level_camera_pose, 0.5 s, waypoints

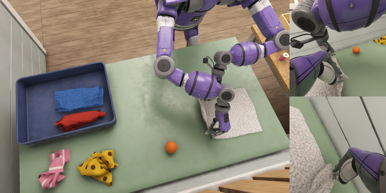R 346 955 201, -36 91 -19, 46 0 -89, 0, tips 16 35 124, 22 48 125, 3 45 124, -13 47 122. L 314 955 376, -39 89 -25, -14 20 97, 0, tips 15 -38 125, 21 -53 126, 3 -49 125, -12 -47 122. Base. Camera 1040, 1 93 37, 100 -1 0
R587739300464591481546500411000t500500500i500500500m500500500r500500500 L579739344461589475486520597000t500500500i500500500m500500500r500500500 B500500500

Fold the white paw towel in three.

R596738302446578470549500413000t503530486i497481491m502494496 L588738346443573462475528593000t504465483i498522490m502508496
